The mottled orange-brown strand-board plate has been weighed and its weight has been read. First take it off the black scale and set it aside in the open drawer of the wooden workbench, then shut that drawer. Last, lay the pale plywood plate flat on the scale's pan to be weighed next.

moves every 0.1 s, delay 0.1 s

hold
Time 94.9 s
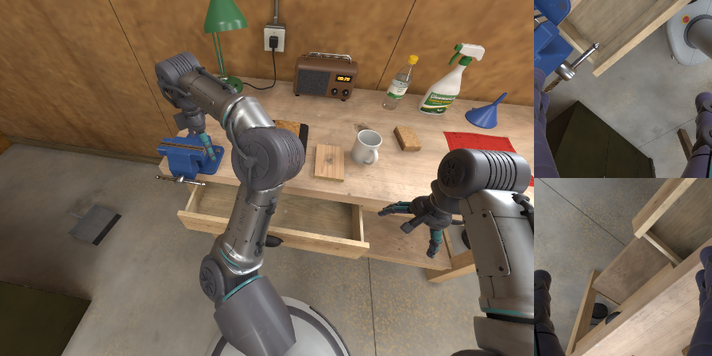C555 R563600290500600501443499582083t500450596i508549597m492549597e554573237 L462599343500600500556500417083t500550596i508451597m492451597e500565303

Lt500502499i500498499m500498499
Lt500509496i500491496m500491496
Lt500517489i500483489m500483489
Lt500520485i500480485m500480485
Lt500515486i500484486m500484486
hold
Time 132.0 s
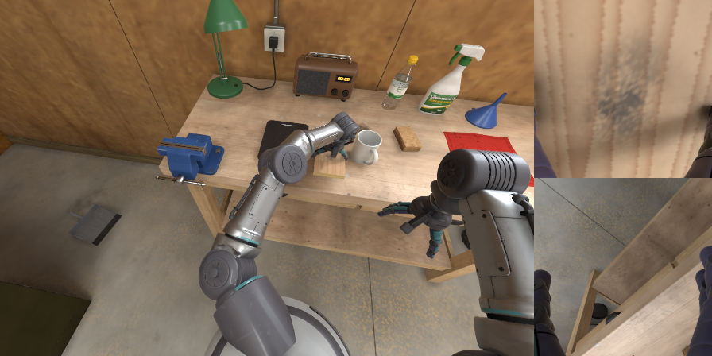C555 R563600290500600501443499582083t500450596i508549597m492549597e554573237 L551645374505596526598500482083t500555593i508447594m492446594e507598327

L469499515
L464499518
L461499519
L459499519
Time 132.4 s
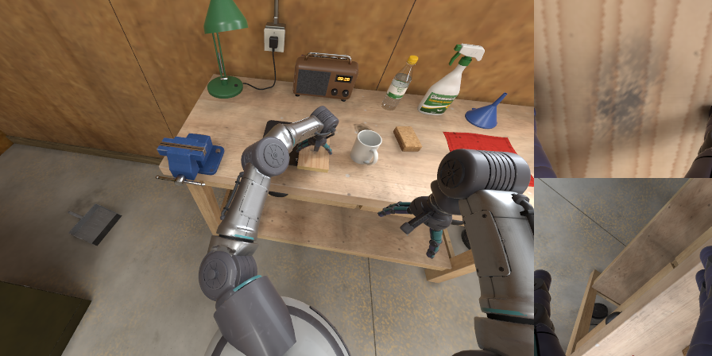C555 R563600290500600501443499582083t500450596i508549597m492549597e554573237 L537645381505596526598500482083t500555593i508447594m492446594e498597330

L458499520
L458499520
L461499519
L466501516
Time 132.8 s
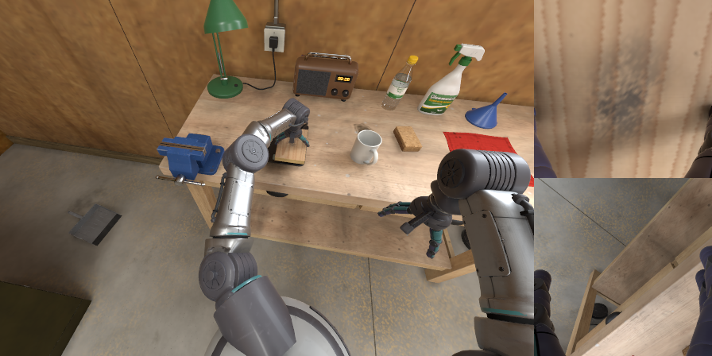C555 R563600290500600501443499582083t500450596i508549597m492549597e554573237 L519644390505596526598500482083t500555593i508447594m492446594e487599333

L476507512
L486512508
L494514504
L499512502
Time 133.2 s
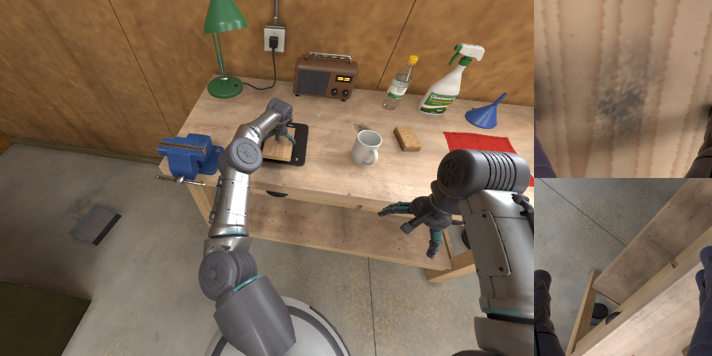C555 R563600290500600501443499582083t500450596i508549597m492549597e554572237 L510649395505596526598500482083t500555593i508447594m492446594e483602334

L500506500
hold
L500500500
hold
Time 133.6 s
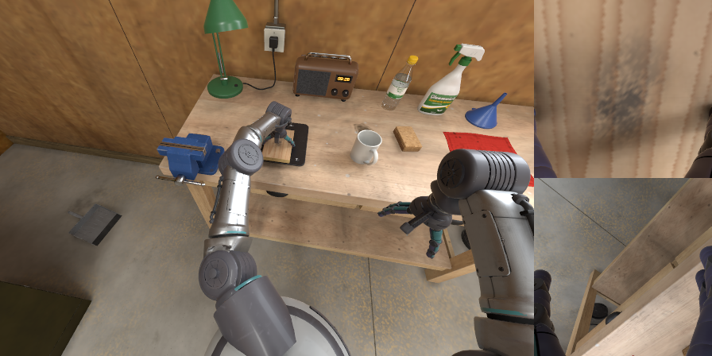C555 R563600290500600501443499582083t500450596i508549597m492549597e554572237 L510651395505596526598500482083t500555593i508447594m492446594e484604334

hold
Lt500485505i500511504m500512504
Lt500495503i500503502m500504502
L501500500t500500501i500501500m500500501
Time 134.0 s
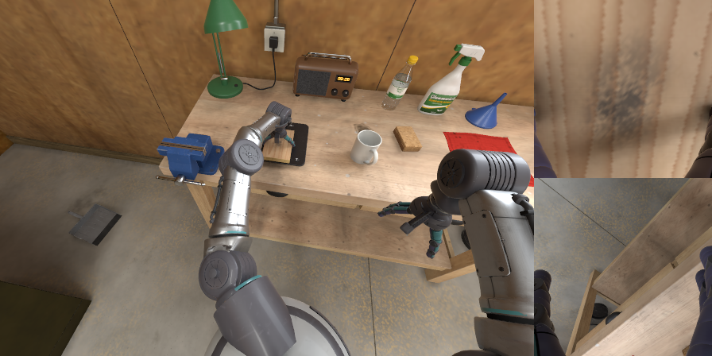C555 R563600290500600501443499582083t500450596i508549597m492549597e554572237 L510651395505596526598500482083t500556593i508447594m492446594e484604334

L502500503502500500500t500499500i500501500m500500501
L503500506505500499500t500498501m500502501
L504500510508500498500
L505499513510500498500
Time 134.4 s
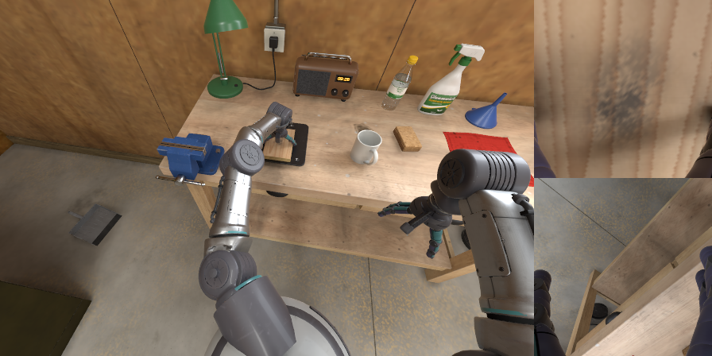C555 R563600290500600501443499582083t500450596i508549597m492549597e554573237 L511651397506595531598500482083t500558592i508446593m492443593e484604334

L507499515512500498500m500503501
L510499516513500498500t500497501i500502501m500503501
L511499514513500498500t500493503i500500501m500505502
L511499512511500498500t500489505i500505502m500509504
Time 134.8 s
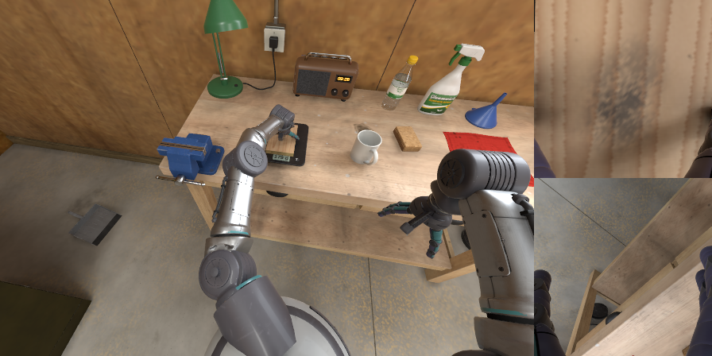C555 R563600290500600501443499582083t500450596i508549597m492549597e554573237 L514651404509587548598500482083t500557592i508446593m492444593e486605334

L508500509508500498500t500483507i500511505m500514506
L506500506506500499500t500480507i500515505m500519507
L503500503
Lt500484505i500512504m500516506
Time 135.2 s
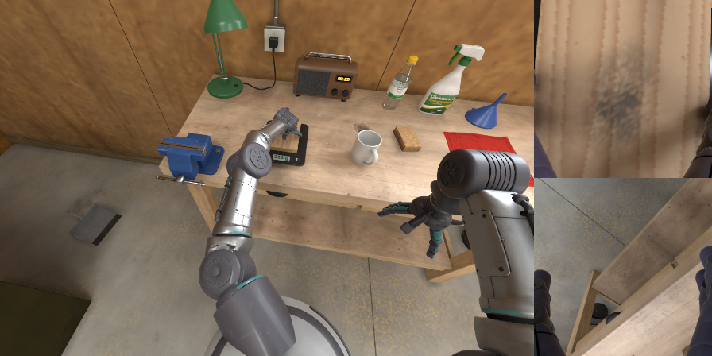C555 R563600290500600501443499582083t500450596i508549597m492549597e554572237 L518650408511581557598500482083t500554594i508447594m492445593e489607334

Lt500486505i500510503m500514505
Lt500488505i500508503m500512505
Lt500492504i500505503m500508504
Lt500497501i500502501m500503501
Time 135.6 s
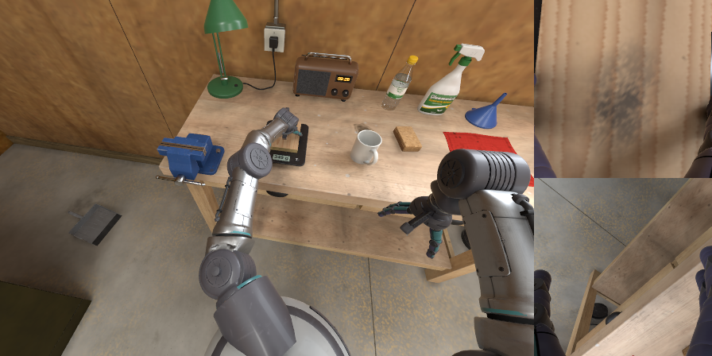C555 R563600290500600501443499582083t500450596i508549597m492549597e554572237 L518650408510581557598500482083t500555593i508447594m492445593e489607334

Lt500499500i500500499m500500501
Lt500500499m500500499
Li500499500m500500499
Lt500501500i500499500m500500499
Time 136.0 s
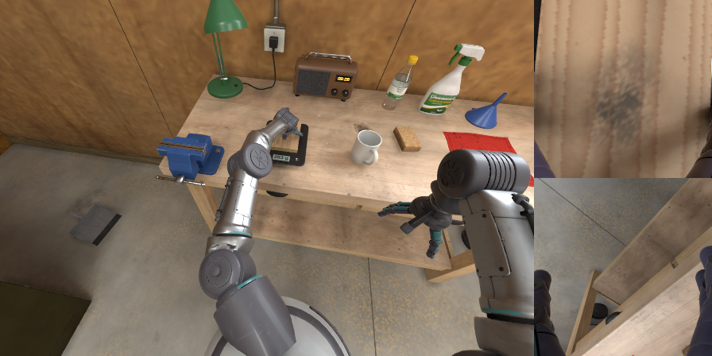C555 R563600290500600501443499582083t500450596i508549597m492549597e554573237 L518650408510581557598500482083t500556592i508446593m492443592e489607334

Lt500503499i500497499m500497499
Lt500508495i500494496m500493496
Lt500508494i500492494m500493495
Lm500496496
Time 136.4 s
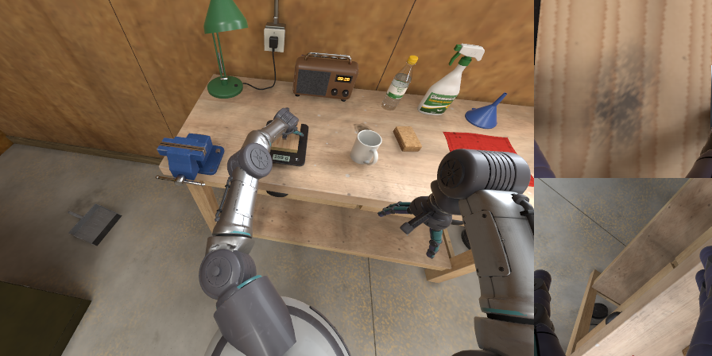C555 R563600290500600501443499582083t500450596i508549597m492549597e554573237 L518650408510581557598500482083t500561589i508442591m492439590e489607334

Lm500498498
Lt500501499
L500498500i500499499
L499490498
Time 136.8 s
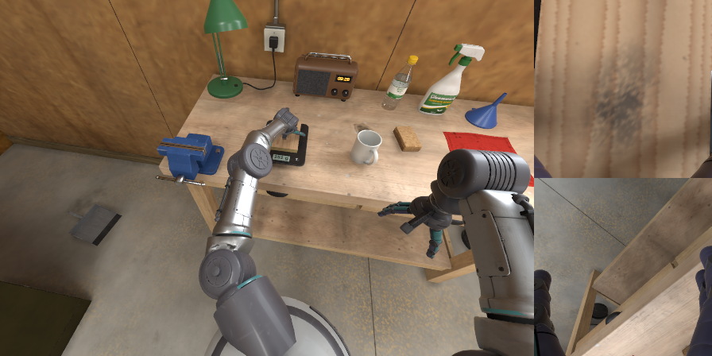C555 R563600290500600501443499582083t500450596i508549597m492549597e554573237 L518650408510581557598500482083t500565586i508437588m492436587e489607334

L499481495501500499500
L498473491502500499500e484475496
L496468487504500499500i500498499
L494466481507500499500
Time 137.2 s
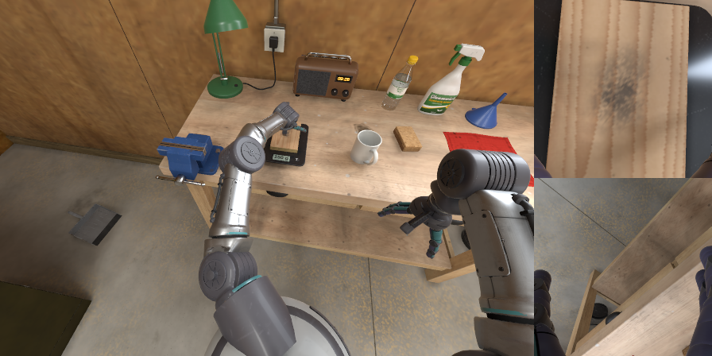C555 R563600290500600501443499582083t500450596i508549597m492549597e554573237 L517641405511580559598500482083t500565586i508438588m492436587e485601333

L493466476510500498500
L494470476511500498500
L495474478510500498500
L496479482508500499500
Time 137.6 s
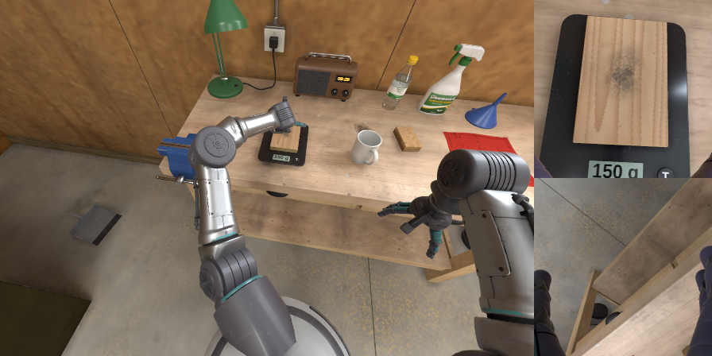C555 R563600290500600501443499582083t500450596i508549597m492549597e554573237 L514628396513570570598500482083t500565586i508436587m492436587e470589329

L496484487506500499500
L498490493
hold
hold
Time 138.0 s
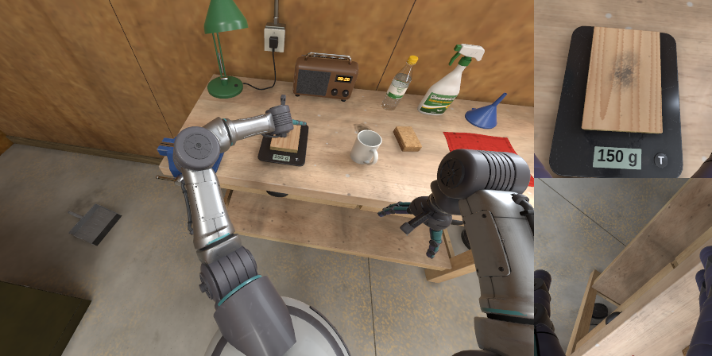C555 R563600290500600501443499582083t500450596i508549597m492549597e554573237 L513622391514565575598500482083t500565586i508436587m492436587e463587325

hold
hold
hold
hold
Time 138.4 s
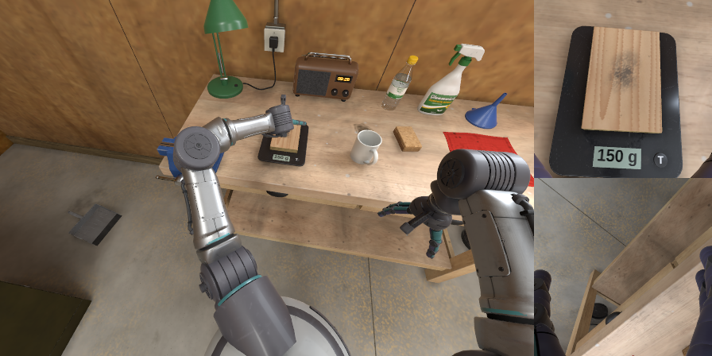C555 R563600290500600501443499582083t500450596i508549597m492549597e554572237 L513622391514565575598500482083t500565586i508436587m492436587e464587325

hold
hold
hold
hold
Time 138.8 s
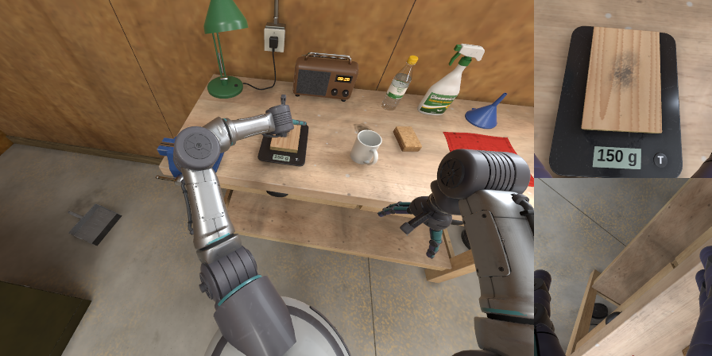C555 R563600290500600501443499582083t500450596i508549597m492549597e554572237 L513622391514565575598500482083t500565586i508436587m492436587e464587325

done
